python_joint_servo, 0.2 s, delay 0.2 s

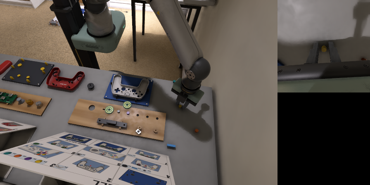R joints 38 51 1 79 -2 50 83, 531 -377 21, 0 0 -100, 87 -49 0, 23. Torso joints 444. Base. Camera 415 -742 615, -11 54 -83, 98 20 0
arm.servo_j([0.670, 0.884, 0.026, 1.386, -0.029, 0.868, 1.451])
arm.gripper.move(0.023)
torso.move(0.444)
base.move(0.000, 0.000, 0.000)

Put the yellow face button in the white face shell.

arm.gripper.move(0.010)
